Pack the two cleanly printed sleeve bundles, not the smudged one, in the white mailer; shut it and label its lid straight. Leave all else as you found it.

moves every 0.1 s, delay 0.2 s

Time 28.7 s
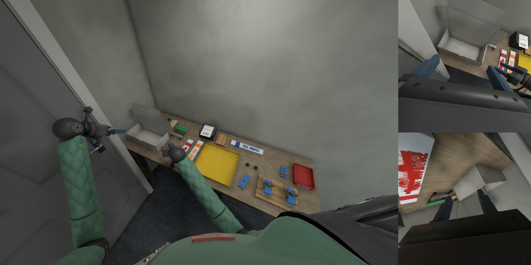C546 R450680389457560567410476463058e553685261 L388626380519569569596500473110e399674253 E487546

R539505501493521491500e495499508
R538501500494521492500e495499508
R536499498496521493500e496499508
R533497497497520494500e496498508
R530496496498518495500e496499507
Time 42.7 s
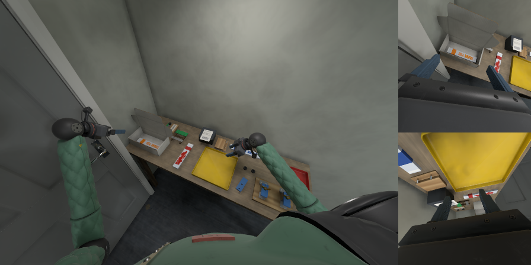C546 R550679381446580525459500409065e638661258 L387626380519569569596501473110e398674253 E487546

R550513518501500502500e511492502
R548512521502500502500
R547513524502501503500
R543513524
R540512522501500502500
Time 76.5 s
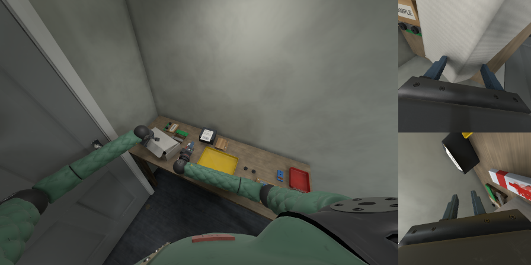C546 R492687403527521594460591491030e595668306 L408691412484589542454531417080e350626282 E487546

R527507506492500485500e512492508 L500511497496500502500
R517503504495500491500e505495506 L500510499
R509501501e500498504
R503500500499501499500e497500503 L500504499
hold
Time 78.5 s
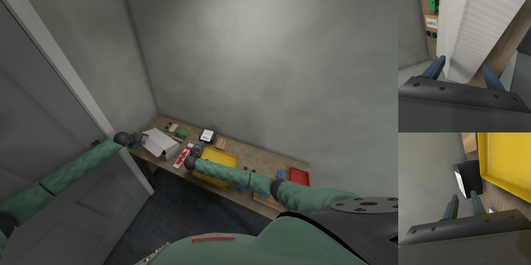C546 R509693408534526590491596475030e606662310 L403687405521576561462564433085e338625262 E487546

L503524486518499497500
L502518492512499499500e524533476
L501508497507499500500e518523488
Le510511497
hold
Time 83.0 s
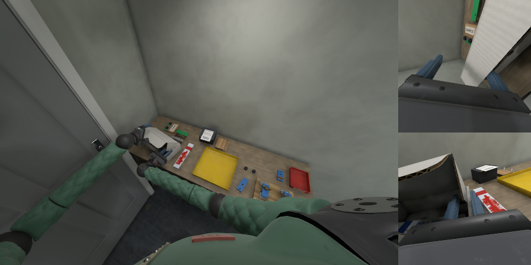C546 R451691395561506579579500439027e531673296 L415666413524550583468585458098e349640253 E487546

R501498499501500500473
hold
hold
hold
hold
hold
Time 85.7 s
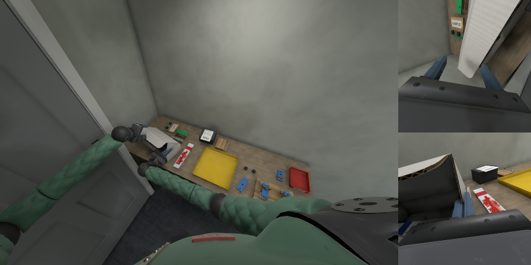C546 R452691396560505580580500440002e532673296 L410662409512571570455566441079e343630260 E487546

L506515513481499516500
L508518511483499514500
L508519508489500509500
L506516505495500504497
L505515504
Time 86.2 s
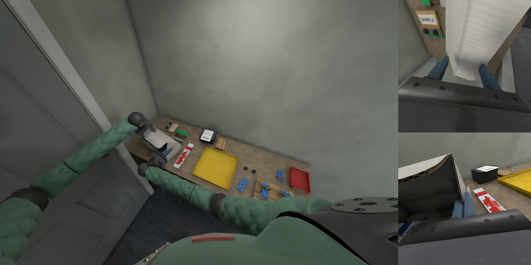C546 R452691396561505579580500439002e532673296 L411668415491589544442531425071e352625285 E487546

L506513505501500500495
L506512506
L506509506500500500493
L506507505
L506507504500500499495
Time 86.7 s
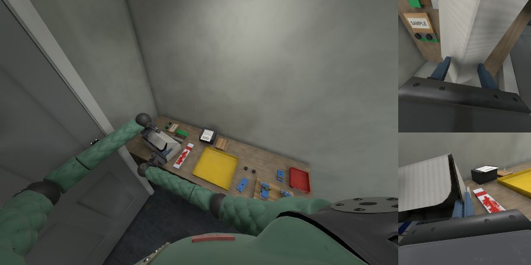C546 R452691396561505579579499439002e531673296 L414677419485591538441522423063e357627290 E487546

L505506503
L504506502e509507503
hold
L502504500
hold
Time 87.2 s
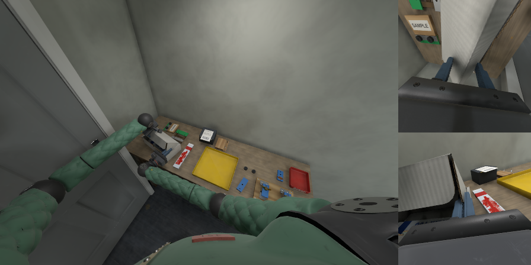C546 R452692396561505579579499439002e531673296 L416679421486592538441523423053e359628292 E487546

hold
L502501500500500500495
L502499501
hold
hold
L502499499
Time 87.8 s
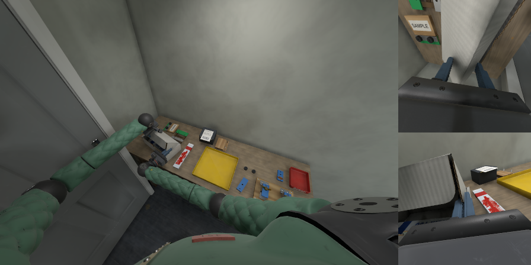C546 R452691396561505579579499439002e531673296 L416679421486592537441522423052e360629292 E487546

hold
hold
hold
R501498499501499501513
hold
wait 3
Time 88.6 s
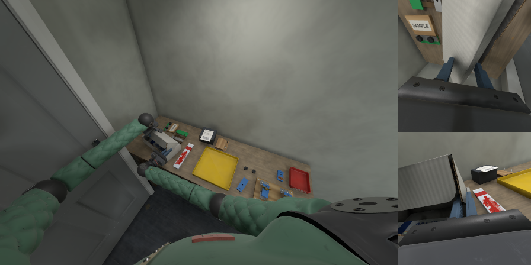C546 R452691396561505579579499439015e531673296 L416679421486592537441522423049e360628292 E487546

hold
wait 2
R494498490 L501500499501500499500
R480498474 L501502498503500498500
R470498461e478494499 L499505496506500496500
R468498457e481491509 L497508495509500493500
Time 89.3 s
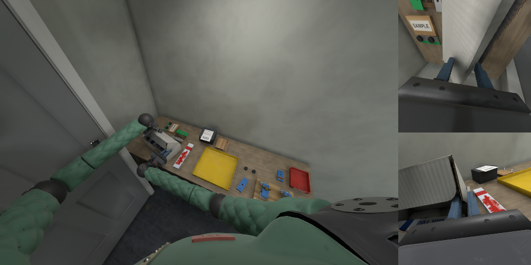C546 R450691393560505579580500439015e531673295 L416680421487591538441524423049e360629291 E487546

R482496462e492494510 L496511494510500492500
R499492465e502503493 L497512495511500491500
R518490475500499503515e516512479 L499512496512500491500
R533489486501498506500e527518468 L499512495512500491500
R541489500503496511500e531519461 L498509495506500495509
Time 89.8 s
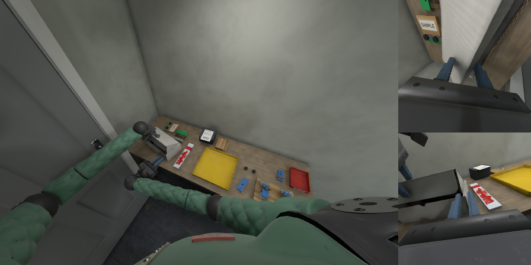C546 R440690375560505580580500440015e528673294 L415684420497586551445541428049e357633281 E487546

R542490513504494516500e532515466 L497506494495500504500
R541492522505493521500e536510482 L496503494488500510515
R540492526506493524500 L496502494486500511500
R538491526506494526500 L495502494488500510507
R537490523506495526500 L495503493490500508500
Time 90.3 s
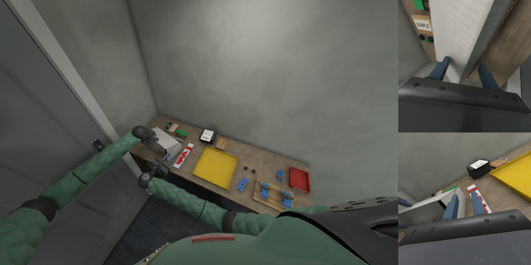C546 R460685379549516586582526448030e545681278 L413689417496586551444540427068e355635278 E487546

R535491521506496526500 L497504493493500506500
R536492520506497526500 L498506494494500505500
R536495519505499526500 L499508496496500504500
R536498519506500526500 L499508498497500503500
R535503518506500527500 L500510498
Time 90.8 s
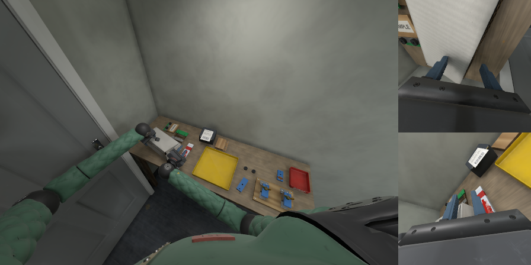C546 R478681390532527591563565458030e566683275 L410692414486591538441523423075e356632283 E487546

R534506518506500526500 L500510499
R536509518507501526500 L501508499
R536514519507502526500e525497494
R534517518507502525500e521497494
R531517516507502522500e515498494 L501500500
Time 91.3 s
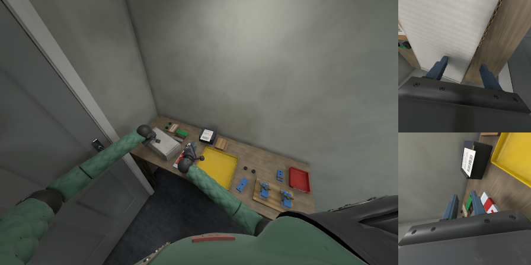C546 R496685401519529594524591467030e581683270 L409696414484592536440520422075e357633284 E487546

R525515512505502518500e510499495
R517510508503502513500e505499498
R510505505502501507500
hold
hold
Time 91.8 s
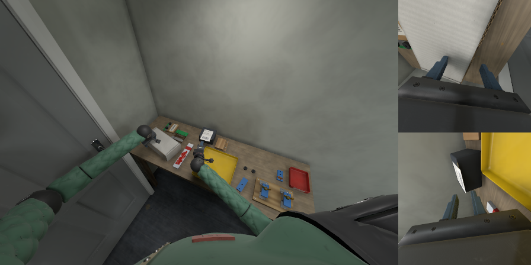C546 R507692408514526596493596475030e589682265 L409697414484592536440521422075e357633284 E487546

hold
R502499502 L500495499
R504500506 L500489498
R507502513 L499478497
R510502519 L498469495
R511502521 L496463494e493491501
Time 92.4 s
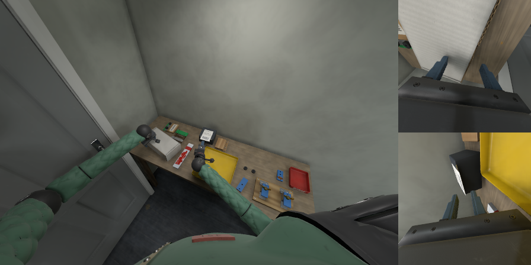C546 R509693409514526596491596475030e590682266 L409695414484592536440520422075e356632284 E487546

R509502519 L497463493e494492501
R508501517 L497464493
R507499515500500500470 L497469494
R504497508 L498477496
R502495503 L500485498
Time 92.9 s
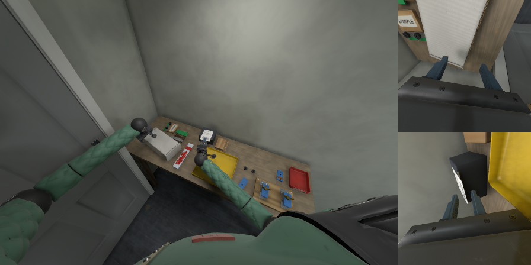C546 R513695420514526596491597476030e590681272 L407678411484592536440520422075e351627282 E487546

L501493498
L501497499
hold
hold
L501498499
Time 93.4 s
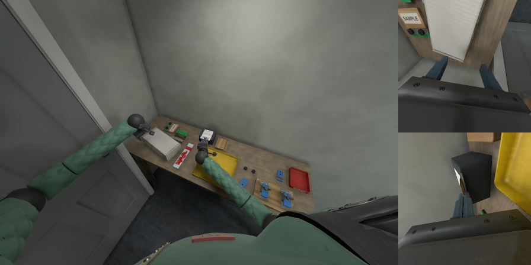C546 R514694422514525596491597476000e590680274 L406672410484592536440520422075e349624282 E487546

hold
hold
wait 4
R500491496 L502491497500497497535
R499481492 L502482495502494493500
R496471487 L501468490504490488500
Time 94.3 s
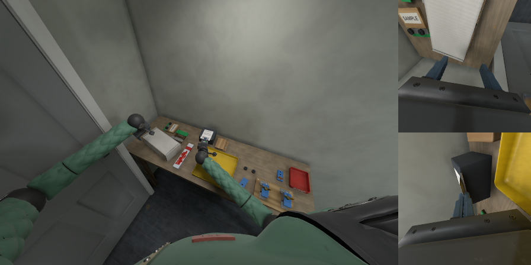C546 R514694422514525596491597476000e590680274 L406672410484592536440520422075e349624282 E487546

R493468486 L499458484505487483500
R486468488499502501500 L496451480505485479500e487502476
R479470491498505501500 L493451477505484477500e486503471
R467474496496508502500 L490453475505483477500e485501468
R459479499495509502500 L487455474504483477500e484499466
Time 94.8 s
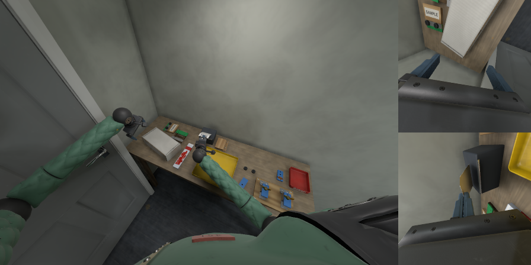C546 R509680417515527595490596475000e589681273 L405653403502591541467540414110e343624274 E487546

R453483500496509502500 L486458475503484477500e485499465
R451485500497509501500 L486460476503484477500e488500466
R448485499497508501500 L487460477503483477500
R450487498498507500500e441491519 L488464479503484477500
R448489497499506500500e444489519 L489466483502485478500
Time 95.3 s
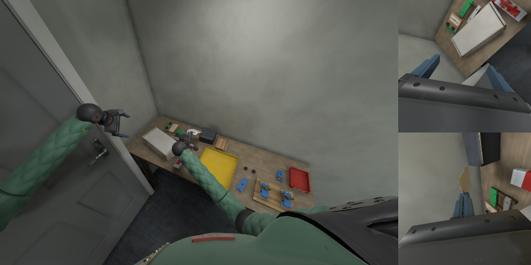C546 R487670416529534590483594470000e561682279 L398631390524582552513550414110e335623254 E487546

R447492497500506499500e446487518 L491472488501486480500
R447495497501505499500e456485525 L494480493501489486500
R446497496502504499500e467482534 L497488496501493491500
R448502496503503498500e475479541 L500493498
R448505495503502497500e471478535
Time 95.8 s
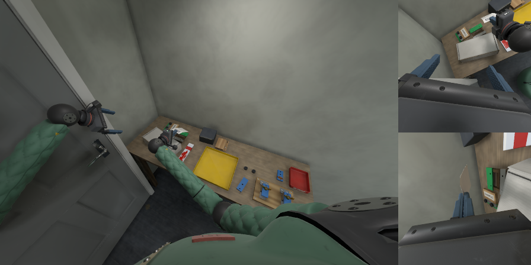C546 R460666415538534586482594472000e535677288 L393618384536570561548542423110e333623241 E487546

R450511494504502497500e471477534
R451515492506501497500e467477528 L502498498500500500500
R458519493506500497500e471476527
R464520493506500497500e471478521
R476515495505500498500e477481518
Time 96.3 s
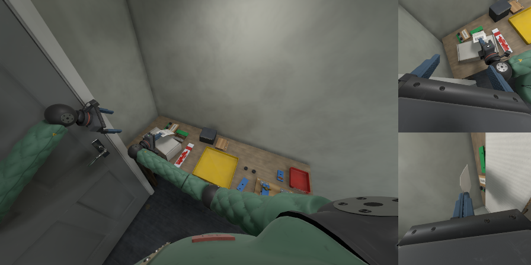C546 R432673412543524587486597481000e522667304 L393617384537569562550541424110e333624239 E487546

R485510496e484485516
R495503499501499500500e491489511
Re493494505
R502499499
hold
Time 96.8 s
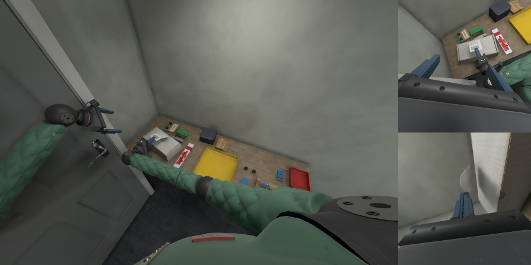C546 R423679410544517588489599487000e516660312 L393617384537569562550541424110e333624239 E487546

R501499499
R501502500
R501507500499500500500
R500513500497500502500
R500516500495500504500
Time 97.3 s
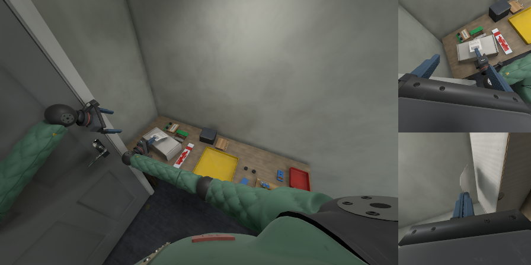C546 R423680410544517588489598487000e516660312 L393617384537569562550541424110e333624239 E487546

R500514500490500509500e492497500
R501510500485500513500e498496506
R502506500481500515500e500497505
R503505500480500516500e497499500
R502504500480500516500
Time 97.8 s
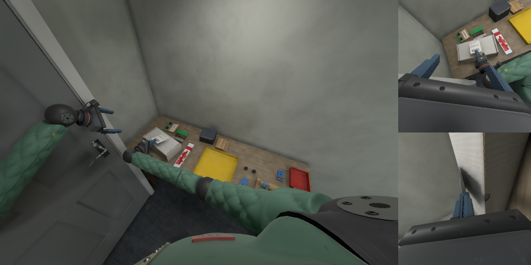C546 R423688411540538583475592470000e516661311 L393617384537569562550541424110e333624239 E487546

R502502501481500516500
R502501501481500515500e495497502
R502501500482500514512e501494512
R502499501489500510500
R502499500496500504500
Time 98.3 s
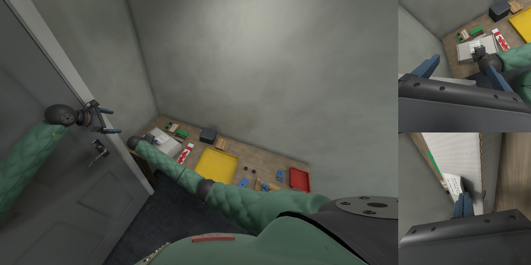C546 R423690412524574563453566441000e517662309 L393617384537569562550541424110e333624239 E487546

hold
R500497497
R495495491
R490493483500500499488
R497492479500499499500
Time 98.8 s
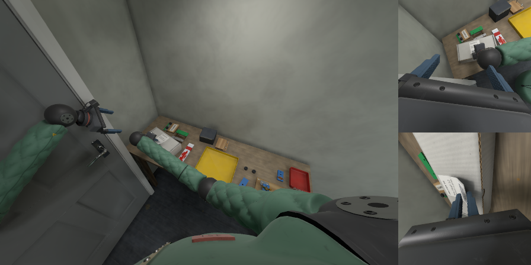C546 R423690411519579558449558437012e518662311 L393617383537569562550541424110e333624239 E487546

R508493482501496498500
R514494494502490494500e518503508
R511494506503483491500
R504496515502479489500
R497500517502479490500
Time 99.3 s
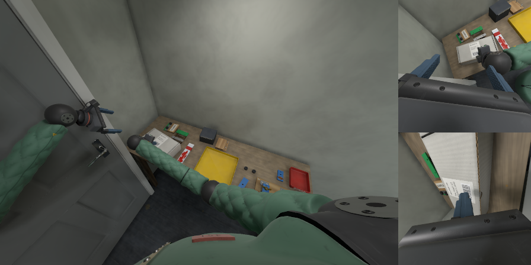C546 R424687405518577561460563433000e522664309 L393616384537569562550541424110e333624240 E487546

R494500514501484493500
R496501508501490495500
R499500503 L501498498
R501499501500498500500
hold
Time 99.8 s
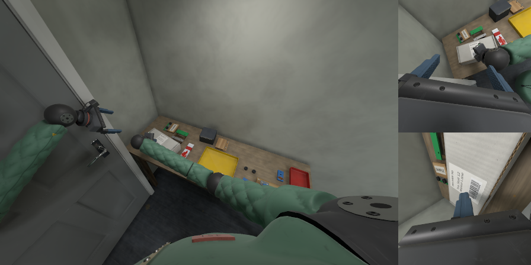C546 R422688411511573567489568428000e529662317 L393617383537569562550541424110e333624239 E487546

hold
R501498499
hold
hold
R500497499
hold
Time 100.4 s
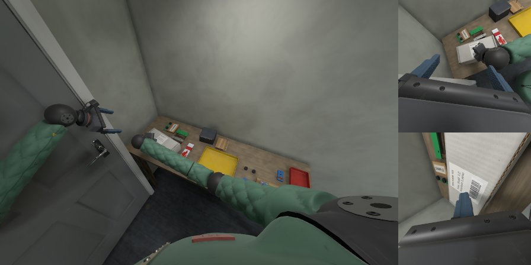C546 R422688412510574567489568427000e529661318 L393617384537569562550541424110e333624239 E487546

hold
hold
R500507500500498500500
R499514500500496500500
R499517500
R500514500
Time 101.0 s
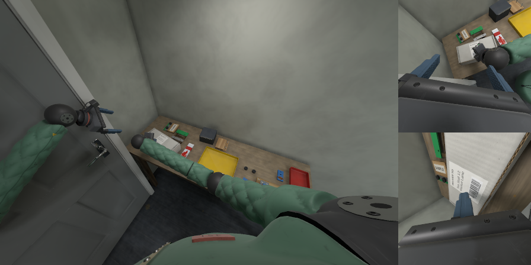C546 R421688412509574567490568427000e529661318 L393617384537569562550541424110e333624239 E487546

R501508499500499500500
hold
R502495499
R503490501
R509489511
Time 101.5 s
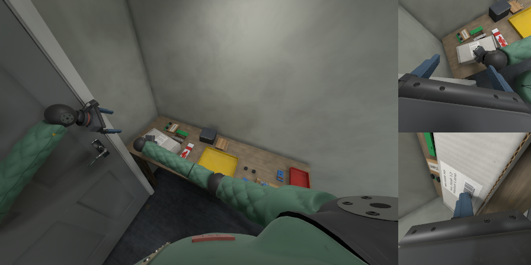C546 R421694412507573568492568427000e530662317 L393617384537569562550541424110e333624239 E487546

R516492519
R516497519
R511502512
R506506505
R503508501
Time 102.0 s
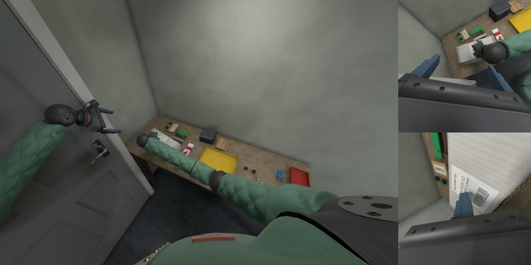C546 R425691417507574567492568427000e533661320 L393617384537569562550541424110e333624239 E487546

hold
hold
R501495499
R502491501
R509489510
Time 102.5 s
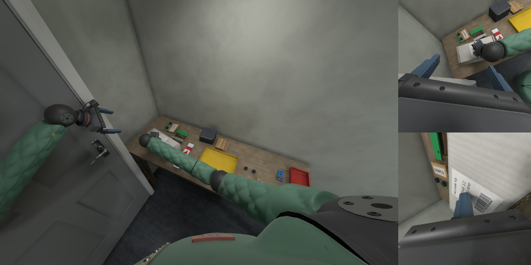C546 R426694420507573568492568427000e533661320 L393617383537569562550541424110e332624239 E487546

R516492519
R516497518
R511502512
R506506505
R502507501
